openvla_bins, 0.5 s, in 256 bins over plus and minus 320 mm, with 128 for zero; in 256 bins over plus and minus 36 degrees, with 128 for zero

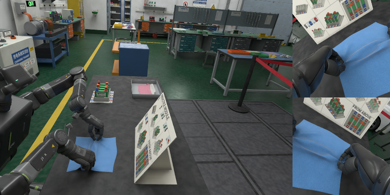R -278 323 893, -9 80 59, 100 6 8, 0, tips 16 38 122, 17 56 123, 7 43 70, -10 41 61, -22 39 56. L -285 235 1072, -8 96 27, -100 -6 -8, 0, tips 16 -38 122, 16 -57 124, 7 -43 70, -10 -40 62, -21 -40 56. Base. Camera 1513, 8 -90 -44

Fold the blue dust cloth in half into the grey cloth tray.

128 128 128 128 128 128 42 128 128 128 128 129 128 128 128 129 128 128 128 128 128 129 128 127 128 128 128 128 34 128 127 128 128 129 128 128 128 129 128 128 129 128 128 128 128 128 128
